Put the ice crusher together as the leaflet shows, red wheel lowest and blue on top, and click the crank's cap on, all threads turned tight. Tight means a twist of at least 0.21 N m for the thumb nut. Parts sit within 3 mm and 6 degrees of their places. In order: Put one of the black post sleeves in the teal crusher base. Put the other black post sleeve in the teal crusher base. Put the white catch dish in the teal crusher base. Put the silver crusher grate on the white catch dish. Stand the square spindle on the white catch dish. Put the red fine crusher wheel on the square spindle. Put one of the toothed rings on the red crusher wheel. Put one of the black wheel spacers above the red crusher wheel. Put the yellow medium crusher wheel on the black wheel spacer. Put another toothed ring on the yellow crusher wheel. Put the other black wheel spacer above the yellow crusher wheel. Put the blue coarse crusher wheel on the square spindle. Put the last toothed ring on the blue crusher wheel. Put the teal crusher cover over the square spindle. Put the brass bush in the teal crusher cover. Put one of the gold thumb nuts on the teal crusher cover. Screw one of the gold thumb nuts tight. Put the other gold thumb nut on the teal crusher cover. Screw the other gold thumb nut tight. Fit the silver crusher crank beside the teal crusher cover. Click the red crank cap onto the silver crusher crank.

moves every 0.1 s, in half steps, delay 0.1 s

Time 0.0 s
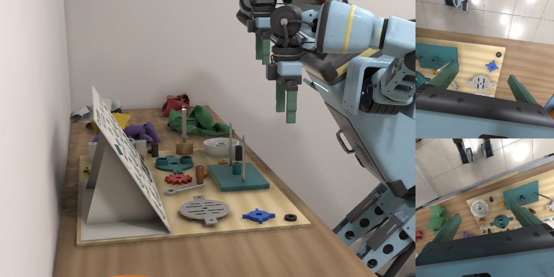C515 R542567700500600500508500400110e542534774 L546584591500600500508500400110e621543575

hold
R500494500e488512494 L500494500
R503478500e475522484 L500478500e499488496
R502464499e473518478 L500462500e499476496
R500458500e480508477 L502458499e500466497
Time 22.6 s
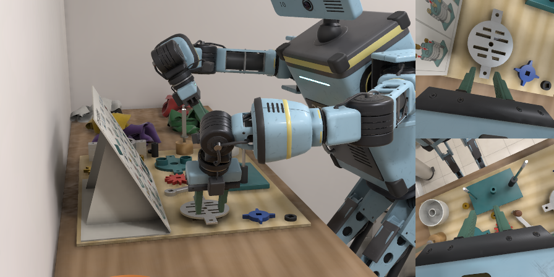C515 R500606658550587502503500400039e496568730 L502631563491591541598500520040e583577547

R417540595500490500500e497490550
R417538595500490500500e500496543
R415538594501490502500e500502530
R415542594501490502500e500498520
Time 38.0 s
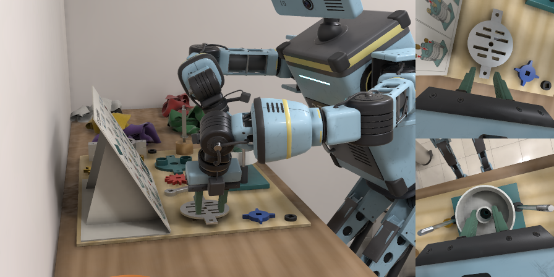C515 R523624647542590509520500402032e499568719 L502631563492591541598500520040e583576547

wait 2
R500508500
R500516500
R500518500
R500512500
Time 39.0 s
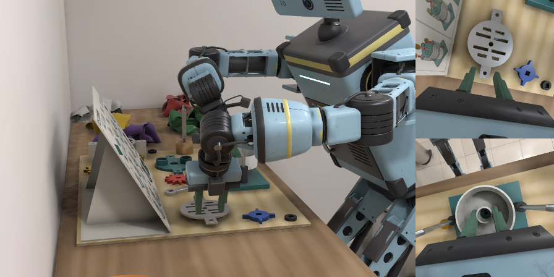C515 R523628647542590509520500402032e498570719 L502631563492591541598500520040e583576547

R500538500 L504532505
R500532500 L502536503
R500514500500500500510 L501526502
R500506500500500500509 L501518502
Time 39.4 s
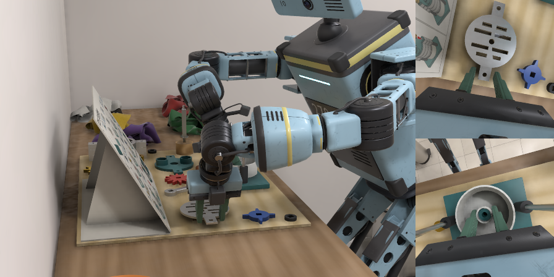C515 R523634647542590509520500402032e498573719 L503637564492591541598500520040e583578547

R500504500 L500510500
L500506500
hold
hold
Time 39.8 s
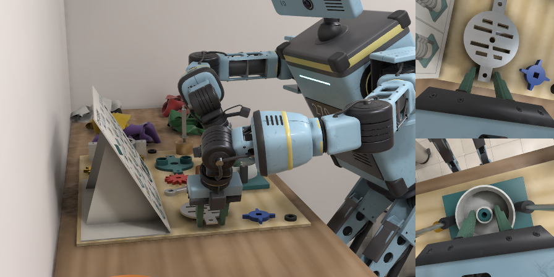C515 R523634647542590509520500402041e499573719 L503639564492591541598500520040e583580548

L500500500502500499460
hold
hold
hold
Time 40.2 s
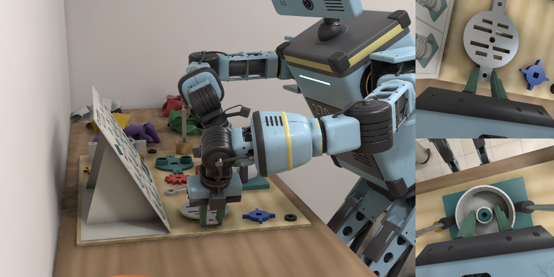C515 R523634647542590509520500402041e498573719 L503639564492590542598499520026e583580548

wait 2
R500468500 L500468500
R498432501e500458503 L500434500
R499402506e500444507 L500404503
R497392510500498500493e503442510 L503394508e503452498
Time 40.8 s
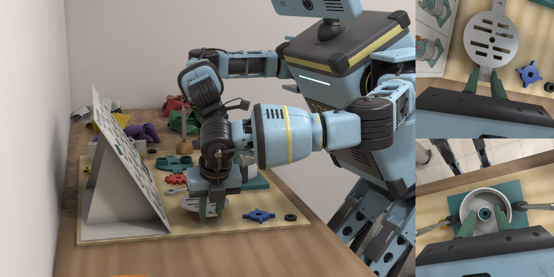C515 R523627647542590509520500402041e498569719 L502632564492590542598499520026e583577547

R486400528500486503500 L508396524
R472422549498470507500 L515416544500500500500
R455450574494450512500 L523440570
R442472596492432516500 L530454593
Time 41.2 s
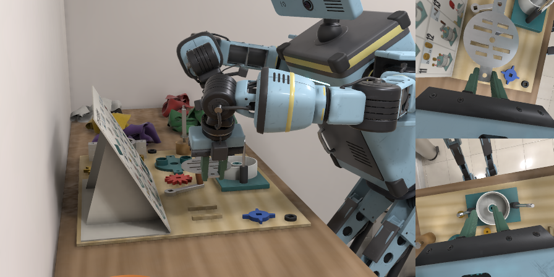C515 R520606653538592512530500405034e499558724 L504611569492591542598500520026e585568546

R433484608489426516500e497478585 L535468606e518482494
R430490610486424515500e504468602 L537474612
R430490610485424514500e509480611 L539476616500500500500
R432490609484424512500 L538476617
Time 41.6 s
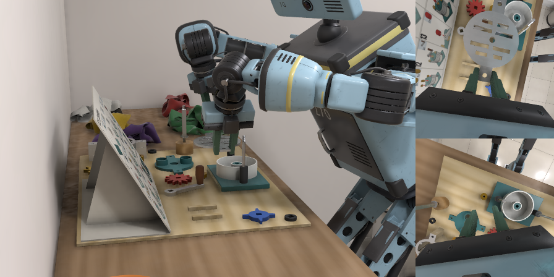C515 R506602675519596519574498433034e498553742 L512603591492591541598500520026e588564545

R433490608482424509500 L537476615
R434492605480424507500 L538480614
R442492596482430503500 L534482602
R451492584486438501500e535518586 L528490584
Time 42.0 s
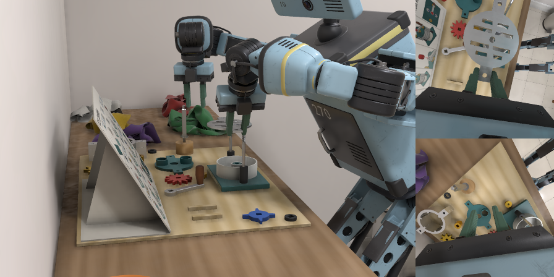C515 R491600698503599510599499484034e502557768 L520598616491591541598500521026e585560548

R461494562488454501500e530510563 L516508548e484490512
R473494540491470502500 L505522516e495500504
R487496520496484501500 L501520502e502510496
R496498508500494500500 L500510500
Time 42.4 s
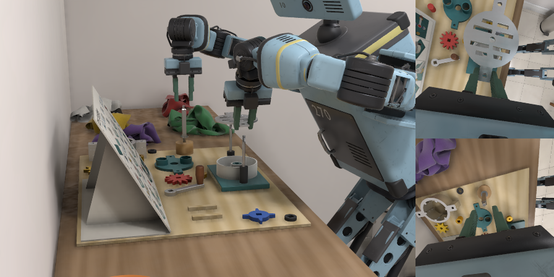C515 R482598712501600501598499520034e509560782 L524600628492591541598500520026e581559550

hold
hold
hold
hold
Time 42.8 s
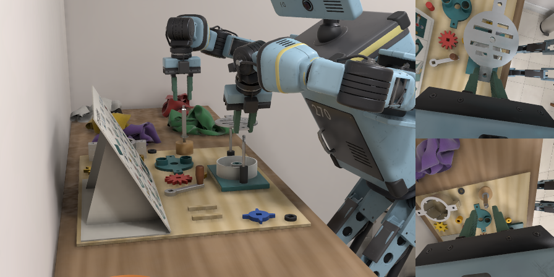C515 R482598714501600501597499522034e509560783 L524601628492591541598500520026e581560550

L503512500
L504524502
L501526502502500499500
L501520502504500502500
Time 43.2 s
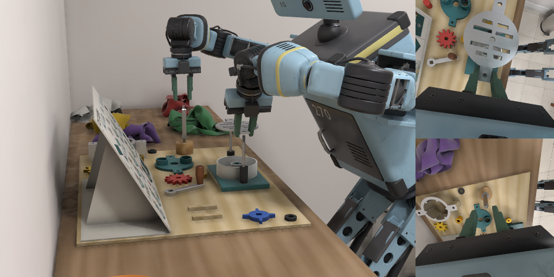C515 R482598713501600501597499522034e509560783 L524604628492591541598500520026e581561550

L501518502507502512500
L502516499508502521500
L502510499506500518500
L503504500504502509500
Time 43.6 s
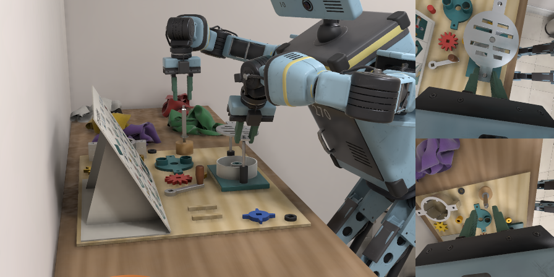C515 R482598713501600501597499522034e509560783 L524608628483588545598508520026e584565547

hold
hold
L502500499500502500500
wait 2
L503502500
L503506500
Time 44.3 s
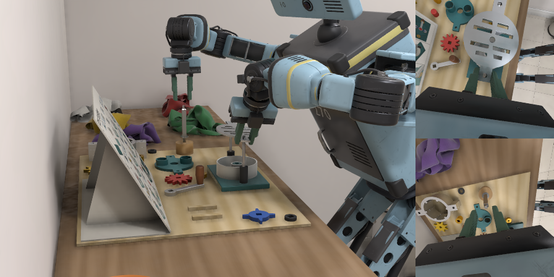C515 R482598713501600501597499522034e509560783 L524609628481587546597511520026e586566546

L503516500
L503524500499502498500
L503516500495502486500
L503504500492500476500
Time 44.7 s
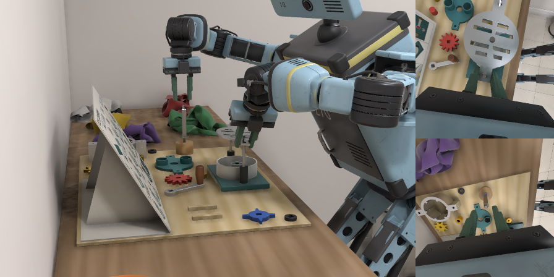C515 R482598713501600501597499522034e509560783 L524612628481587546597511520026e586567546

L501498502493500480500
hold
hold
L499500498
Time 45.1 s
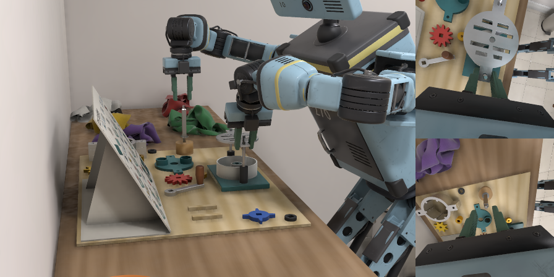C515 R482598714501600501597499522034e509560783 L524612629492591542598499520026e581566549

hold
hold
R503520500500506500500 L500528500e500506500
R506540498498512501500 L501556502e497516502
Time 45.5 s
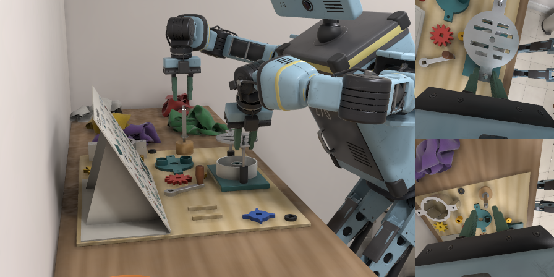C515 R482598713500600501598499522034e509560783 L524613628492590542598500520026e581566549

R504552499 L501560502
R501552502500504500500 L500548500500500500500
R500546503 L500532500
R500534500 L500514500500500500510
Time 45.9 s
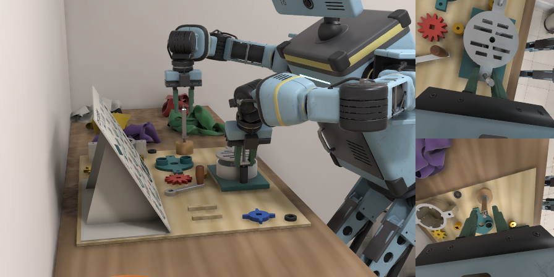C515 R483609713500600500599500516034e510563785 L524625629492591542598499520026e580570549

R500522500 L500506500
R500512500
hold
hold
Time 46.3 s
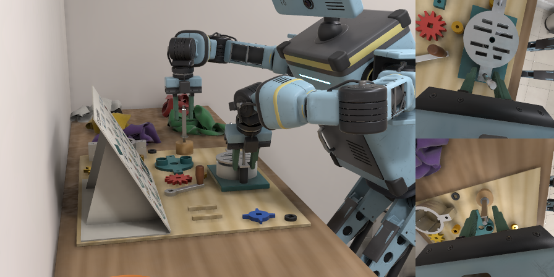C515 R483613713500600500599500516034e510566785 L524626629492591542598499520036e580571549

R500500500500500500466
hold
hold
hold
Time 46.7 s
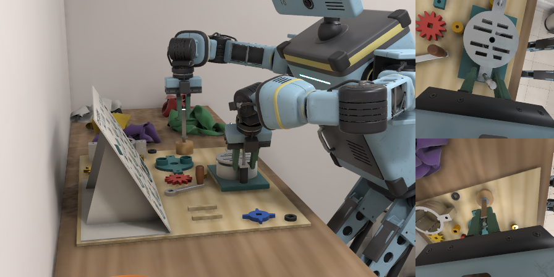C515 R483613713500600500599500517011e510566785 L524626629492591542598499520036e580571549

hold
hold
R500466500 L500466500
R503432498 L500428500
R509408488 L496400501
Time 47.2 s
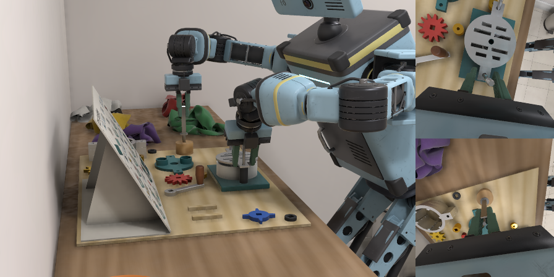C515 R483609713500600500599499516011e510565785 L524621629492591542598499520036e580570549

R517406472 L488394504500502500540
R532426446e482456453 L467416512502510499540e468458521
R545454421500498500500e477460440 L444452519504520499540
R555474401e471470422 L418494527506530501533
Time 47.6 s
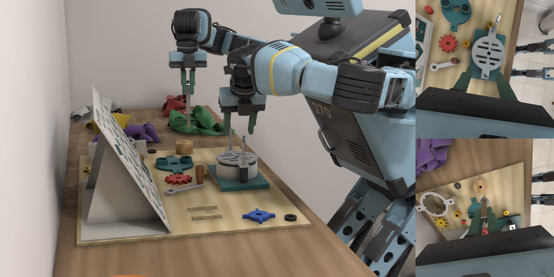C515 R488592705500600501599500517011e507557779 L519602630494590543599499515060e578561552

R561484392500498500500e471472409 L400524533506536501500
R559490396e477474407 L398536537507536500500
R555492406e484478409 L404538535506532501500
R554492409499498498500e490480410 L413544531506530501500
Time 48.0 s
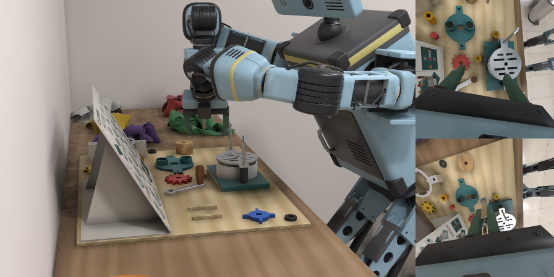C515 R501588682500600501598500518011e501550760 L499606637506588547599498489086e560564566

R555490406e496478408 L424552525506530501500
R555492404e502478403 L436564521504526499500
R559492398e509480396 L454576515501514502500
R560498400e515484396 L470584510500504503500
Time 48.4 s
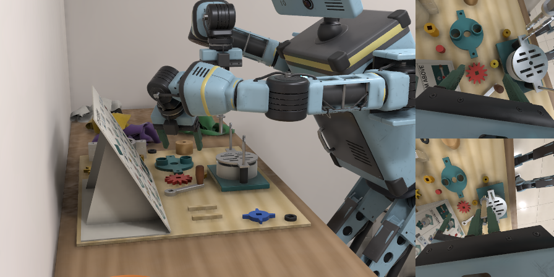C515 R512586662500600501598499519011e500545739 L483618643517586548595499469086e546572586

R547520420500498500500e513498420 L487572502
R529540448 L496552501
R512546476 L498530501
R504538495 L498512501500500500500
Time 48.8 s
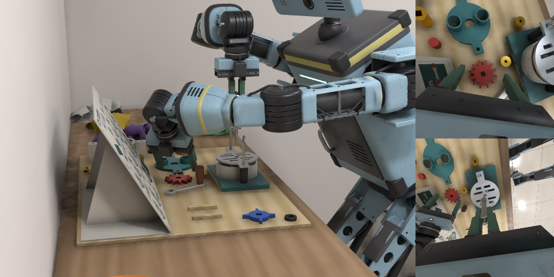C515 R521592646500600501598499520011e503545721 L481631643516586548595499469086e544579592

R500524500
R498510501
hold
hold
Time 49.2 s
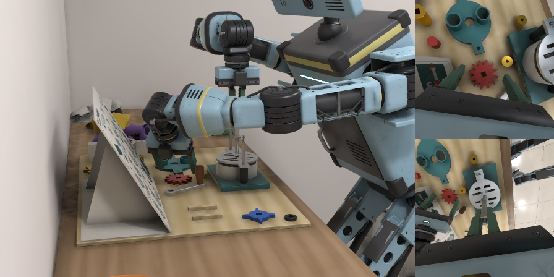C515 R521596646501600501598499519011e502548721 L480632643516586548595499469086e544580592

hold
R502508499498500501500
R502516499
R499518498
R499512498
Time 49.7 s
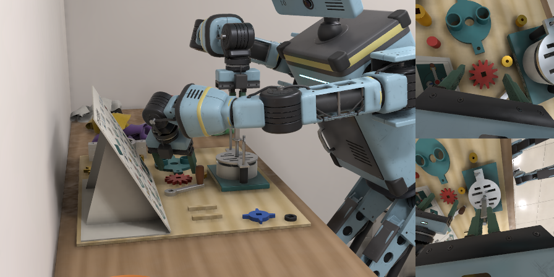C515 R522599646500600500598500519011e502549721 L480632643516586548595499469086e544580592

R500506500
hold
hold
R500512500
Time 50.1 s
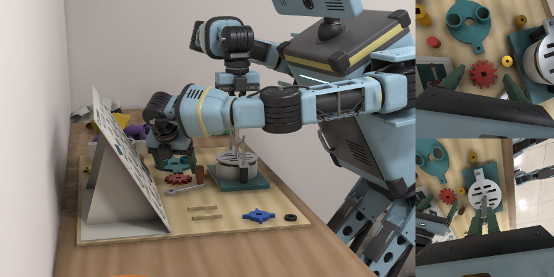C515 R522600646500600500598500519011e501550721 L480632643516586548595499469086e544580592

R500522500499500498500
R500522500
R500514500
hold
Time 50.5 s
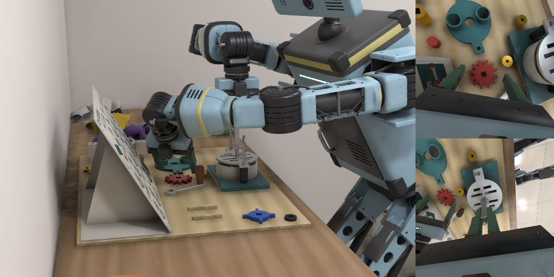C515 R522604646501600499598499520011e501552721 L480632643516586548595499469086e544580592

hold
hold
R500516500 L502514503498500501500
R500530500 L504526505
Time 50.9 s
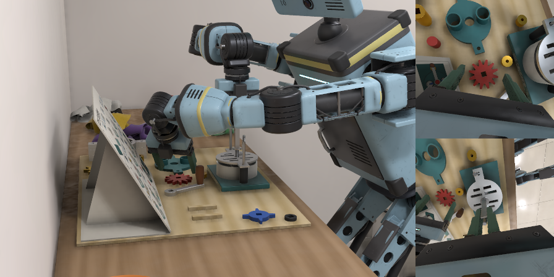C515 R522605646501600499598499520011e500553721 L480632643516586548595500469086e544580592

R500526500e499506498 L502530503
R500514500500500500510 L501524502
R500506500 L500516500
L500512500
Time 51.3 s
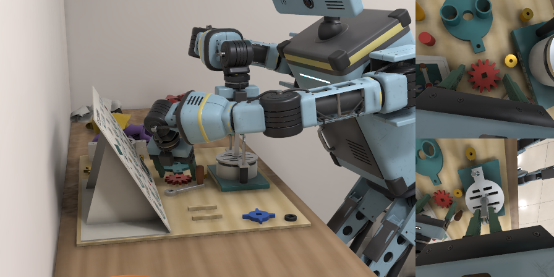C515 R522610646501600500598499520021e500554721 L481638644516587548595500469086e544583593

L500504500
hold
hold
L500502500500500500460
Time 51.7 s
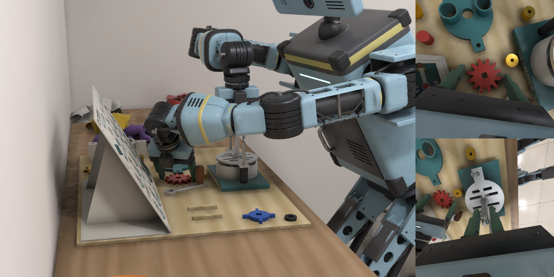C515 R522610646501600500598499520021e500555721 L481639644516587548595500469086e544584593

L500502500500500500460
L500502500500500500460
L500502500499500498490
L500502500499500498490
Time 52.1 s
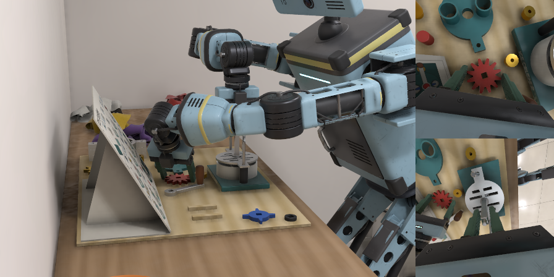C515 R522610646501600500598499520021e500555721 L481639644516587548595500469075e545584593

L500502500500500500490
hold
hold
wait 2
R500468500
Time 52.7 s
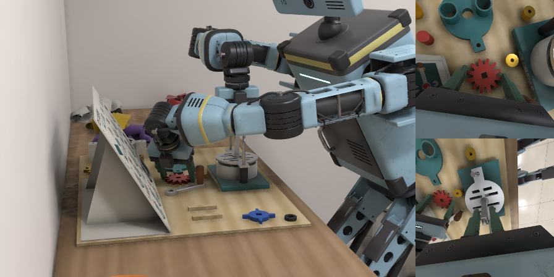C515 R522610646501600500598499520021e500555721 L481639644515587548595500469075e545584593

R498436501
R490420507
R478426517500496500518
R458452531500476500500
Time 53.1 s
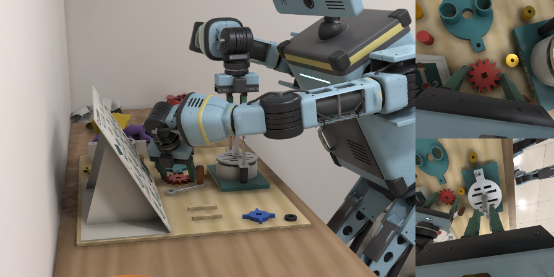C515 R521599647501600499598499520021e501550722 L481639644515586548595500469075e544584593

R439484546500456500500e490506550
R419516559500446500500e485522564
R409536566501444502500
R405546569500444500500
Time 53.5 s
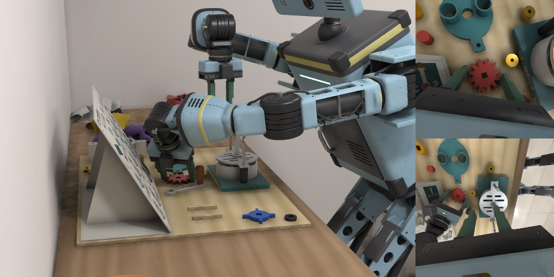C515 R508594656501600499589499546039e499550732 L481639644515587548595500469075e544584592

R406548571500444500500 L501498502
R406546571501444502500e496534565 L501470502
R406546571501442502500e502526559 L500432500
R407546570501442502500 L499398498
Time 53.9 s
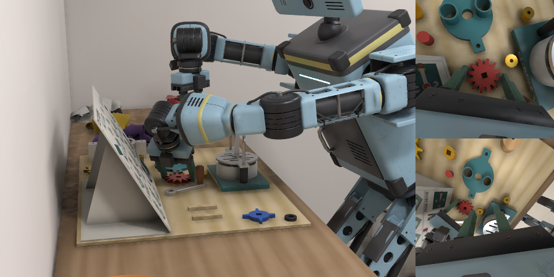C515 R488604671501600500563499578039e497560747 L481637644516587548595500469075e544583592

R406546571500442500500 L502380499
R406546571500444500500 L511384502e500438490
R407546570500444503500e507526532 L524394502500508500500e505440486
R416542565500448503500e504516522 L545416504500540500500
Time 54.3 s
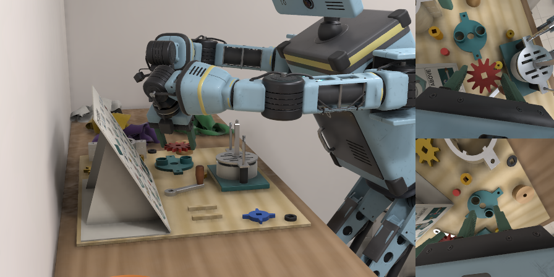C515 R467614687502600500524499597039e498566757 L482613644515587548595500469075e545570590

R426534555500454503500 L562436503500576500500
R444528542501466502500 L581456504500598497500
R460520527500476500500 L592464503500606497500e495462526
R480508513498486501500e499500498 L596468501499610498500e504432519
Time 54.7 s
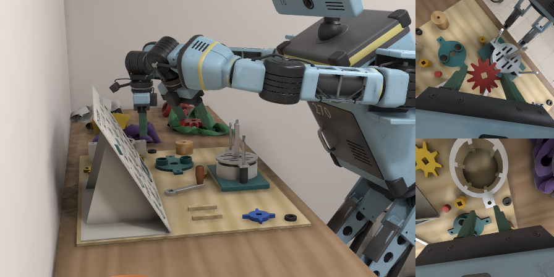C515 R451622699501600501491499600039e498570760 L495598645535587535570500428075e544563593

R494502505e500500503 L596470498499610498500e513410520
R501502502501500502500 L592474499500608497500e518412521
R500498500 L582480499500598497500e522422519
L552502499500562497500e512462509
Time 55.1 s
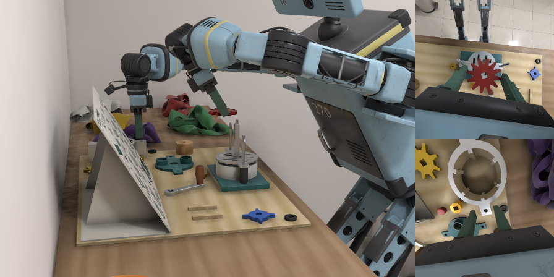C515 R449624701501600501485499599039e498570760 L515591645549587498496500400075e547546597

L519524498500524497500e500498503
L502524499
L500512500
hold
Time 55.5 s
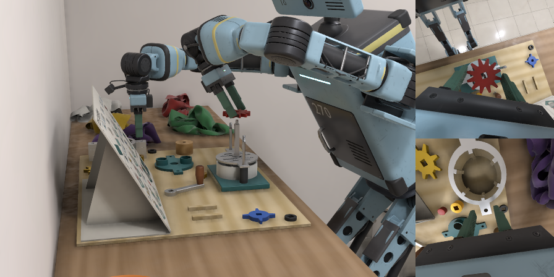C515 R449624701501600501485499599039e498570760 L522594645548586484469500405075e548542598

hold
hold
hold
L501510502
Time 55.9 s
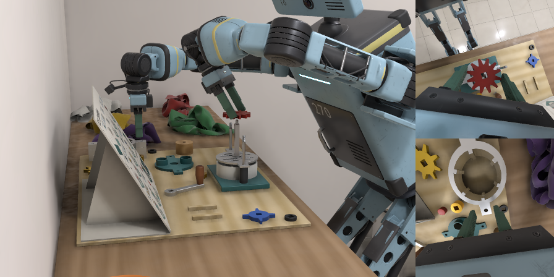C515 R449623701501600501485499599039e498570760 L522594645548586485469500405075e548542598

L502520503500500503500
L501522502
L500520500
L500516500
